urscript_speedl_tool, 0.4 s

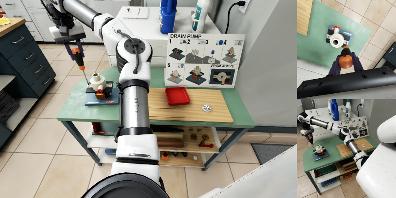R -311 324 547, -2 100 -2, -82 -2 -58, 31. Base. Head -24 48. Camera 591, 0 74 67, 100 0 0

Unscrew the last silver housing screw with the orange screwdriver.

speedl(in_tool([0.003, -0.005, -0.010, 0.01, 0.00, 1.35]), a=5)
rq_move(205)
set_base([0.000, 0.000, 0.000])
set_head([0.00, 0.00])
